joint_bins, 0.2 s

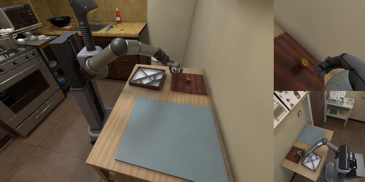R joints 131 15 39 87 -106 -52 102, 649 -80 87, 28 -3 -96, 88 -38 27, 42, tips 12 12 104, 20 66 105, 5 67 105, -9 34 55. Torso joints 646. Base. Camera 417 -832 577, -6 75 -66, 100 3 -5

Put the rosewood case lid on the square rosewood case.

99 122 141 68 165 140 47 132 128 128 128 128 128 128 128 128 128 128 128 128 128 128 128 128
